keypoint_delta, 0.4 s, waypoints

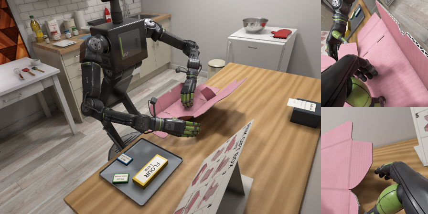R 87 624 795, 63 48 61, 75 -17 -64, 96, tips 15 -12 123, 21 105 124, 4 106 125, -13 107 122, -28 104 103. L 115 660 1025, 17 98 -14, 56 2 82, 47, tips 14 -15 124, 21 -78 125, 4 -78 125, -12 -78 121, -27 -80 109. Base. Camera 1519, -4 55 83, 100 7 0

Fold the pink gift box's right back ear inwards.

R522511508459450531481485556t500500500i500500500m500500500r500500500l500501500 L501517501490499491507501515t507492500i500498501m500500500r499500500l500500500 B500500500
